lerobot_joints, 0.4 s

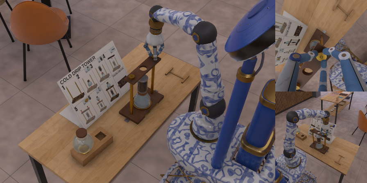R joints 15 14 -9 97 3 69 155, 459 -160 298, 0 1 -100, -100 0 0, 21, tips 0 -18 145, 19 3 145, -11 16 145. Torso joints 471. Base. Camera -211 1041 1435, 38 -59 -71, -84 -55 1
{"j1.pos": 15.0, "j2.pos": 13.7, "j3.pos": -8.7, "j4.pos": 97.2, "j5.pos": 3.0, "j6.pos": 69.4, "j7.pos": 155.2, "grip.pos": 15, "thumb_x.pos": 0.0, "thumb_y.pos": -17.7, "thumb_z.pos": 144.7, "index_x.pos": 19.2, "index_y.pos": 2.7, "index_z.pos": 145.0, "middle_x.pos": -10.5, "middle_y.pos": 15.8, "middle_z.pos": 145.3, "t1.pos": 471.4, "forward.pos": 0.0, "left.pos": 0.0, "turn_left.pos": 0.0}

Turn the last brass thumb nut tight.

{"j1.pos": 14.6, "j2.pos": 13.6, "j3.pos": -9.0, "j4.pos": 96.9, "j5.pos": 3.1, "j6.pos": 69.7, "j7.pos": 158.3, "grip.pos": 5, "thumb_x.pos": 1.0, "thumb_y.pos": 6.3, "thumb_z.pos": 130.7, "index_x.pos": -18.9, "index_y.pos": 0.7, "index_z.pos": 122.0, "middle_x.pos": 10.3, "middle_y.pos": -20.3, "middle_z.pos": 119.3, "t1.pos": 471.6, "forward.pos": -0.1, "left.pos": 0.0, "turn_left.pos": 0.0}
